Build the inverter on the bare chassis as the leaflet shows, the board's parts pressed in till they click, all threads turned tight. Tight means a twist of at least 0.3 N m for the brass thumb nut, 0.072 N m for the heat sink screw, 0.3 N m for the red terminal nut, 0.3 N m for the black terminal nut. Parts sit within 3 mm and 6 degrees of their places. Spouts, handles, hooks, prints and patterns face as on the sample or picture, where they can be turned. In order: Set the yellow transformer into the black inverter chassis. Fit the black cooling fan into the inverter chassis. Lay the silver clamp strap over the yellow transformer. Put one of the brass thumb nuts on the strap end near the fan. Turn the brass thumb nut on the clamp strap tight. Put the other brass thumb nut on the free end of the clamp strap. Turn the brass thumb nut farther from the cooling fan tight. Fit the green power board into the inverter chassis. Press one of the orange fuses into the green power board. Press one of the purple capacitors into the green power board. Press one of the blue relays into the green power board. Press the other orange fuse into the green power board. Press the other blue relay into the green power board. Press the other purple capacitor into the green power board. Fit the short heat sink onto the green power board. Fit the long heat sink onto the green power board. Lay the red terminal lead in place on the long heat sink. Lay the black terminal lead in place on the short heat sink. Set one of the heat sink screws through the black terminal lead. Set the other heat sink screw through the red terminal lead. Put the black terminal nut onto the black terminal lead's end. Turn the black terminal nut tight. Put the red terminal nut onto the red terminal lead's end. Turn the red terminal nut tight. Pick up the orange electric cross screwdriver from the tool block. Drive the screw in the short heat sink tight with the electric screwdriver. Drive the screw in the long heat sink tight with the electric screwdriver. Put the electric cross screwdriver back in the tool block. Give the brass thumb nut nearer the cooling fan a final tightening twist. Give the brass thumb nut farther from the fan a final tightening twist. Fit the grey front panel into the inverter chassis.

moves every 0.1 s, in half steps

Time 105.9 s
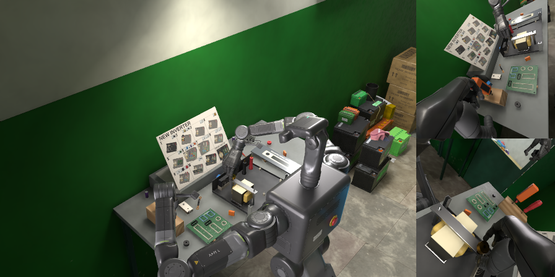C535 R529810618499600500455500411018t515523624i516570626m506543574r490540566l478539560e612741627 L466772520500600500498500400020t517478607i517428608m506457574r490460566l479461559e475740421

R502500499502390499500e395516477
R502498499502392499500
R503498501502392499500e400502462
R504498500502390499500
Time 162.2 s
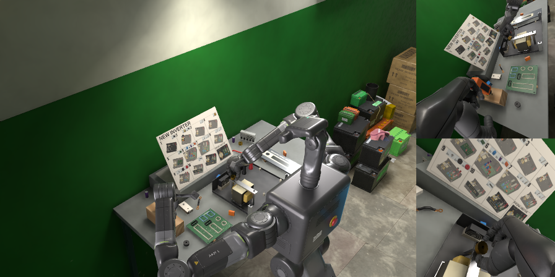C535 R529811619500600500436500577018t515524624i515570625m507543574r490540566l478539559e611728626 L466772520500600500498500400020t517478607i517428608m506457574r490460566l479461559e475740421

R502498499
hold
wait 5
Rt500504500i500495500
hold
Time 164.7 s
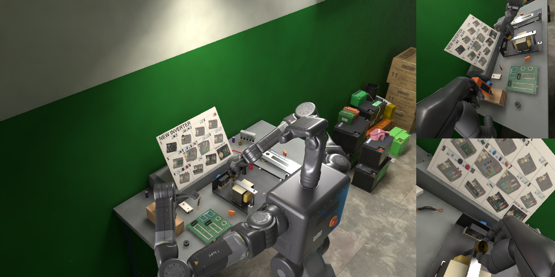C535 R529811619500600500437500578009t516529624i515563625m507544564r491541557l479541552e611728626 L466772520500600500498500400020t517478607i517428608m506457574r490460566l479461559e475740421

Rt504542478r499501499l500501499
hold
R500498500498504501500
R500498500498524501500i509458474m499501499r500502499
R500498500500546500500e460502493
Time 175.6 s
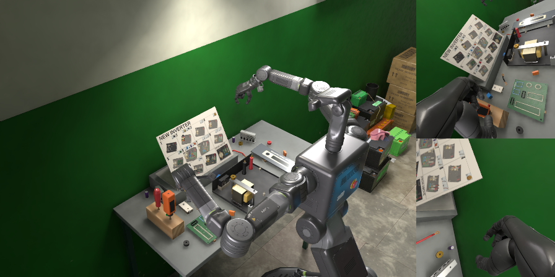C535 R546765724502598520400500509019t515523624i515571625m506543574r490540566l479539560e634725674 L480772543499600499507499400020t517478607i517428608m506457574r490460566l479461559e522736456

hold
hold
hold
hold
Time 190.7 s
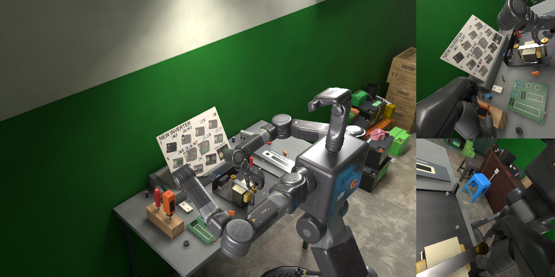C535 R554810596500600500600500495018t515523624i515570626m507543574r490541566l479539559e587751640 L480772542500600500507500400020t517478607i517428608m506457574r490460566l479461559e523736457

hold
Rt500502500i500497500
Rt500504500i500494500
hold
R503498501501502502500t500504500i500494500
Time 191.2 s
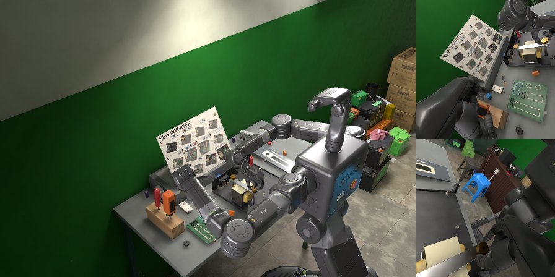C535 R554810595500600500600500494013t515526624i515565626m507543574r490541566l479539559e587751640 L480772542500600500507500400020t517478607i517428608m506457574r490460566l479461559e523736457

R503498501501504502500t500499500i500494500
R503498501500508500500t501500500i500498500
R501500502500522500500t501506499i501493498m500500499r500500499e503500505
R501500502500542500500t501514497i502489496m500500497r500500497l500500498
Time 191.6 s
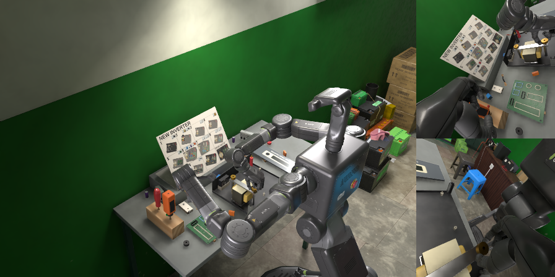C535 R554810595500600501598500482012t515526624i515562626m507544574r490541566l479539559e588751641 L480772542500600500507500400020t517478607i517428608m506457574r490460566l479461559e523736457

R501498502500570500500t501517495i503485494l501500497
R501500502498594501500t502516496m500500497r500500497e542514554
R501498502498606501500t502516496i502484495m500500497r500500497l501501497
R504498502500606500500t503516496m500500497r500500497
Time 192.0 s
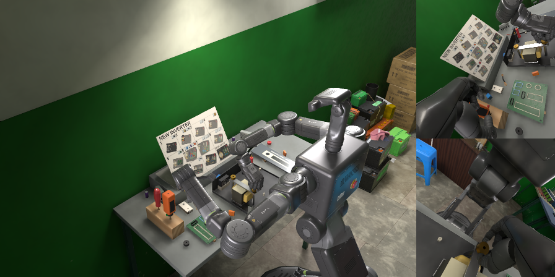C535 R554810595500600501564500424010t513528624i516563625m507544570r490541562l479539556e596754652 L480772542500600500507500400020t517478607i517428608m506457574r490460566l479461559e523737457

R504498502500608500500t504515496m500500497r500500497l500500498e570506564
R504498502498608501500m500500497r500500497l500500498
R502500503499610503500
R504500502499604503500i503483494m500500497r500501497l500501498e564474547
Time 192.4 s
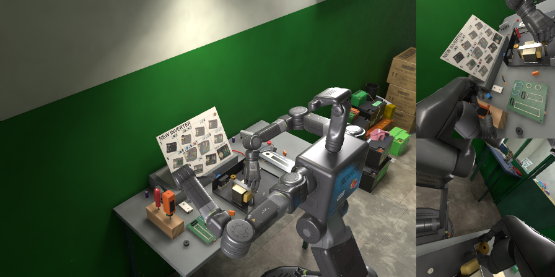C535 R553810595500600501490501401010t514528624i515563626m507544566r491540559l479540553e612755665 L480772542500600500507500400020t517478607i517428608m506457574r490460566l479461559e523736457

R504498502500592500500e544452536
R505500504500578500500
R505500504501570502500m500501498r499501499l500501499e515452512
R507500503501568502500
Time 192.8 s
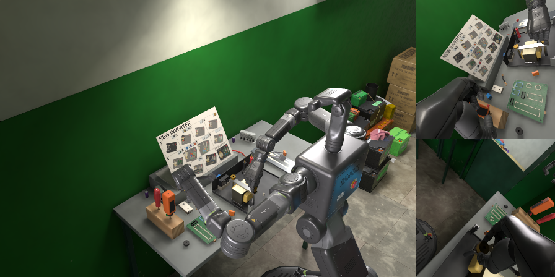C535 R553810595500600501437501422010t514529624i515564626m507544564r490542557l479541552e619745670 L479772542500600500507500400020t517478607i517428608m506457574r490460566l479461559e523737457

R507500503500566500500
R507500503500568500500t504514496r500501499l500501499
R506500501502576499500
R506500501503588501500
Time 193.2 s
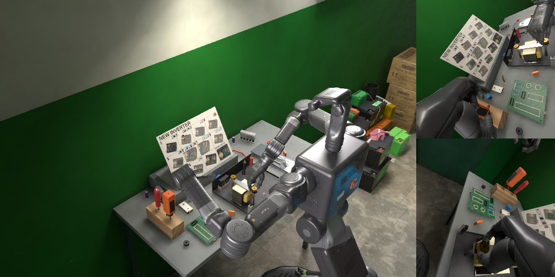C535 R553810596501600500406501466010t515530624i515564626m507545563r490543556l478542551e620748670 L480772542500600500507500400020t517478607i517428608m506457574r490460566l479461559e523737457

R506500501501598502500
R506500501501606502500e437552450
R504500500502608499500
R504498500502608499500e419544421
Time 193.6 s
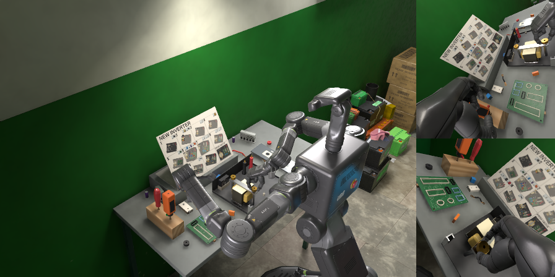C535 R553810596500600499405500532010t516530624i515564626m507545563r490543556l478542551e609760661 L480772542500600500507500400020t517478607i517428608m506457574r490460566l479461559e523737457

R506498498502606499500e416512421
R506500498503606498500e414478422
R504500500503604498500e418440427
R504498500503606498500e427418430
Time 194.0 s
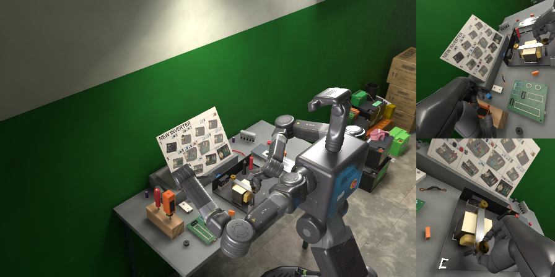C535 R553810596499600499464501593010t516529624i516564626m507545563r490543556l478542551e593757647 L480772542500600500507500400020t517478607i517428608m506457574r490460566l479461559e523737457

R504498500502598499500e445434436
R504498500502578499500e466460455
R504498500502550499500e481482470
R504498500500522500500
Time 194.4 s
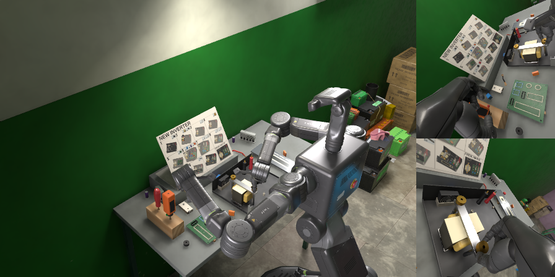C535 R553810596500600501513499599010t517529624i516564626m507545563r490543556l478542551e585747637 L480772542500600500507500400020t517478607i517428608m506457574r490460566l479461559e523736457

R503498501500506500500
Rt500513496
hold
Rt500508498i501490497
Rt500501500i500499500
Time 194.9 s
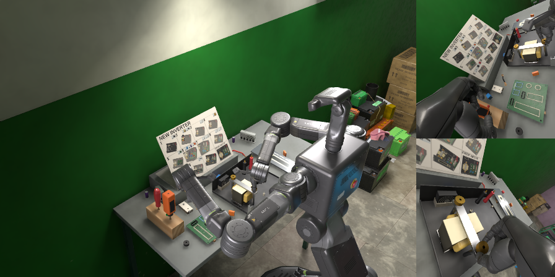C535 R553810596500600501514499599011t517528624i515563626m507545563r490543556l478542551e585747637 L480772542500600500507500400020t517478607i517428608m506457574r490460566l479461559e523736457

R502498499500492500500t500499500i500501500
R502498499500484500500t500499500i500502500
R503500501500462500500t500498500i500501500e509512513
R503500501497426499500t500497500i500501500e524530534
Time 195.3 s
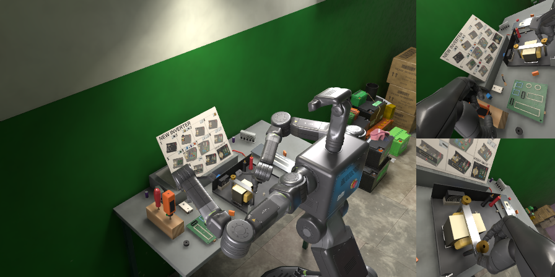C535 R553810595500600500493500600014t517527624i515567626m507545563r490543556l478542551e586747638 L480772542500600500507500400020t517478607i517428608m506457574r490460566l479461559e523736457

R501498502497400499500i500503500e541542552
R501498502500392500500e549526561
R503498501501392502500
R503498501501390502500i500501499m500499505r500498503l500499501e561472573
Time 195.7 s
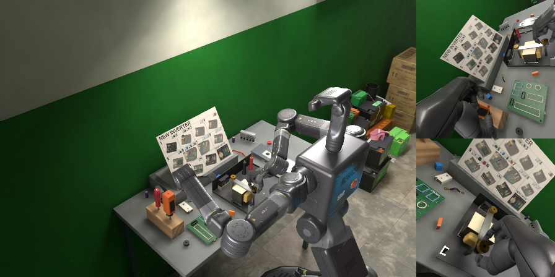C535 R553810595500600500423500564017t517525624i515569626m507545563r490543556l478542551e596751651 L480772542500600500507500400020t517478607i517428608m506457574r490460566l479461559e523736457

R501498502500390500500t499499500m500500506r500498506l501498505
R501500502500388500500m500500506l500498504e576456570
R502498503498390501500m499500505l501498504
R504498502497392499500m499499505r500500502l501498503
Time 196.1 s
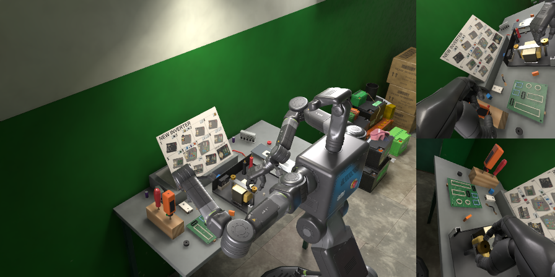C535 R554810595500600501401500487018t516524624i515570625m506544571r490541562l479539556e611742666 L480772542500600500507500400020t517478607i517428608m506457574r490460566l479461559e523736457

R501498502497404499500t499500500r500500502e532432520
R498498501497430499500m500500502r500500502l500500502
R498498501497448499500r500500502
R501498502499456498500m500500501r500500502l500500501
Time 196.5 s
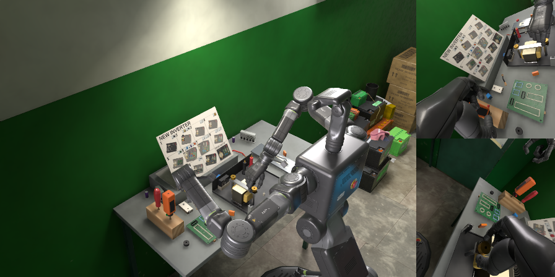C535 R554810595500600500417500444018t515524624i515570625m506543573r490541564l479538558e615729667 L480772542500600500507500400020t517478607i517428608m506457574r490460566l479461559e523737457

R502498503500456500500r500500502l500500501
R500498504500456500500e483462480
R498498504501458502500l500501501e497518502
R498498501498458501500e512570523
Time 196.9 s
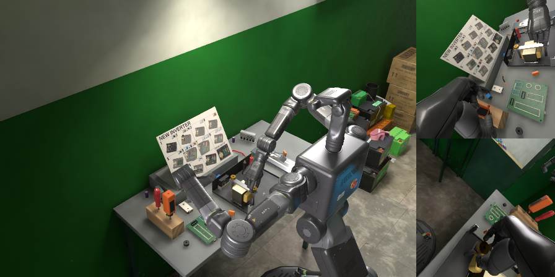C535 R553810595500600501439501421018t515524624i515570625m506543574r490541566l478539559e613723665 L480772542500600500507500400020t517478607i517428608m506457574r490460566l479461559e523736457

R503498501497456499500e515588524
R504498502500454500500e504582509
R503500501500448500500e498586501
R500498500500424500500e476586482
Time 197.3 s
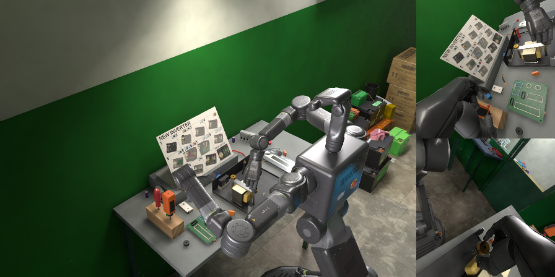C535 R553810596500600500476500403018t515524624i515570625m506543574r490541566l478539559e615742668 L480772542500600500507500400020t517478607i517428608m506457574r490460566l479461559e523737457

R501498502500400500500
R503500501500390500500
R502500499501390502500e424506437
R502498499501388502500
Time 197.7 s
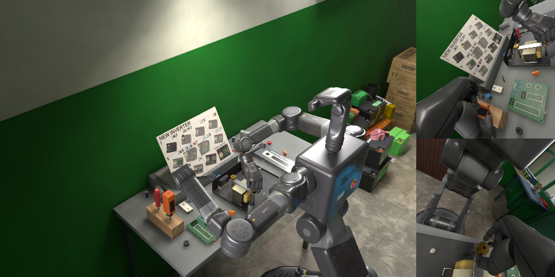C535 R553810595499600500553500415018t515524624i515570625m506543574r490541566l478539559e602751658 L479772542500600500507500400020t517478607i517428608m506457574r490460566l479461559e523736457

R501498502503388501500e430506424
R504498502502388499500
R504500502502396499500
R501500502503418501500
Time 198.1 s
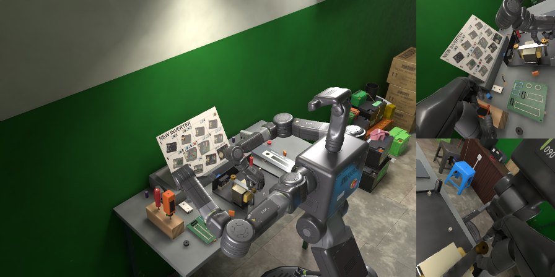C535 R553810595501600499597499477018t515524624i515570625m506543574r490541566l478539559e590752643 L480772542500600500507500400020t517478607i517428608m506457574r490460566l479461559e523736457

R501498502503442501500
R502498503503470501500
hold
hold
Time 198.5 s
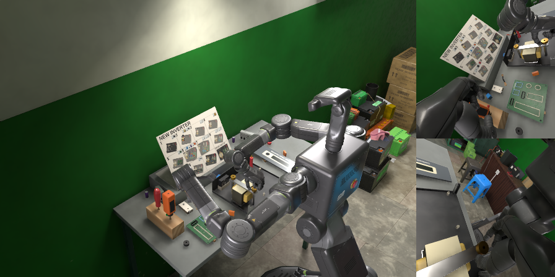C535 R553810595500600500600500496018t515524624i515570625m506543574r490541566l478539559e587751639 L480772542500600500507500400020t517478607i517428608m506457574r490460566l479461559e523736457

hold
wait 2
Rt500504500i500496500
hold
Rt500504500
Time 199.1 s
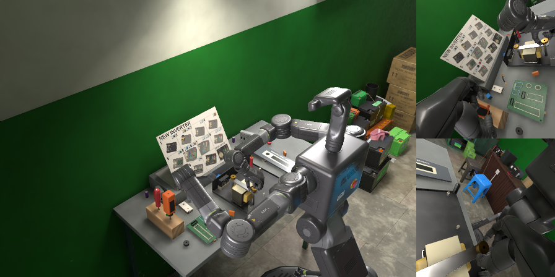C535 R553810595500600500600500496014t515527624i515567625m506543574r490541566l478539559e587751639 L480772542500600500507500400020t517478607i517428608m506457574r490460566l479461559e523736457

R503498501500502500500t500499500i500496500
R503498501500508500500i500496500
R503498501500522500500i500496500
R503498501498542501500i500498500e513504520
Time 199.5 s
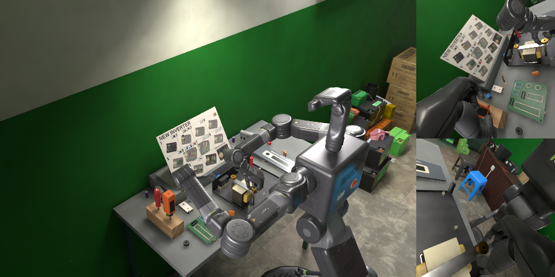C535 R553810595500600501599500488013t515526624i515565625m506543574r490541566l478539559e587751640 L480772542500600500507500400020t517478607i517428608m506457574r490460566l479461559e523736457

R501498502499570503500t500506499i500495499r500500499
R501498502501594502500t501512498i501490497m500500497r500500497l501500497
R501500502500606500500t501516496i502485495e554514563
R503500501498606501500t502514496m500500497r500500497
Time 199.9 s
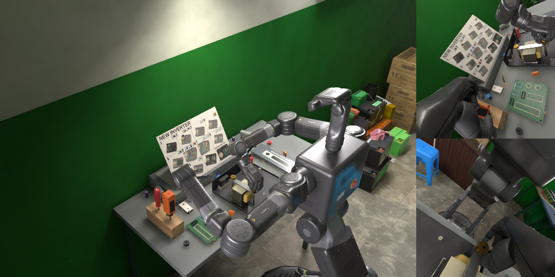C535 R553810595500600501573501432010t514528624i515563625m506543572r490541564l479539557e596754651 L480772542500600500507500400020t517478607i517428608m506457574r490460566l479461559e523736457

R503498501498608501500t502515496i502485495m500500497r500500497l501500498e572506568
R503498501498608501500m500500497l501500498
R504500502500608500500t503515496m500500497r500500497l500500498e573490558
R504500502498606501500m500500497r500500497l500500498
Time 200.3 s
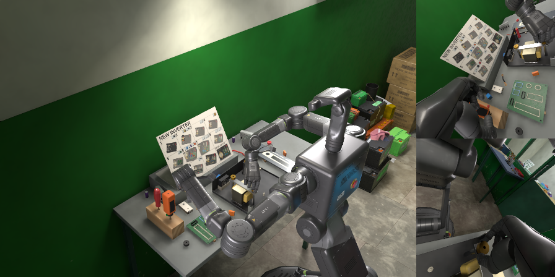C535 R553810595500600501502501400010t514528624i515563625m506543568r490540561l479539555e611754664 L480772542500600500507500400020t517478607i517428608m506457574r490460566l479461559e523736457

R503498501498594501500e546460535
R504498502501580502500m500500497r500501497l500501498
R504500502501572502500e516450514
R506500501500568500500
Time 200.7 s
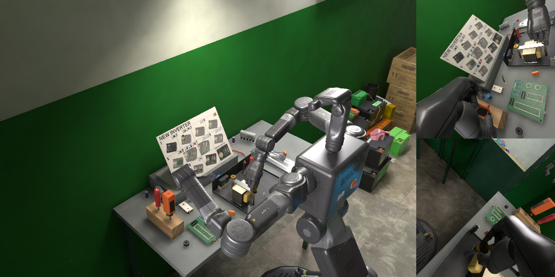C535 R553810595500600500438501422010t514529624i515564625m506543565r490541557l479540552e619745670 L480772542500600500507500400020t517478607i517428608m506457574r490460566l479461559e523737457

R506500501500566500500m500501498r499501499l500501499
R504500500501566502500
R504500500501574502500
R504500500501584502500m500501499r500501499l500501499
